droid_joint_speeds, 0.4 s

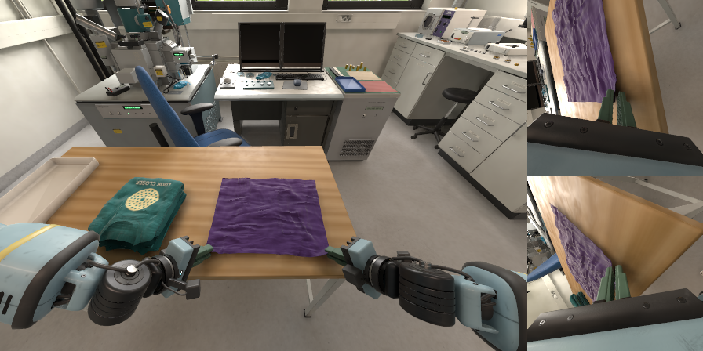R joints 72 67 -83 140 15 -50 -33, 401 -180 21, 59 40 -70, -58 -39 -72, 4. L joints 120 50 -139 140 -2 -53 -173, 404 152 20, 60 -39 -70, -58 39 -72, 9. Torso joints 408. Base. Head 0 45. Camera 194 0 516, 71 0 -70, 0 -100 0

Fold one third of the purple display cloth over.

[0.18, 0.03, -0.01, 0.09, 0.44, -0.24, -0.18, 0.87, 0.18, 0.01, -0.01, 0.10, 0.49, 0.01, 0.05, 0.87, 0.000, 0.000, 0.000, 0.000, 0.00, 0.00]
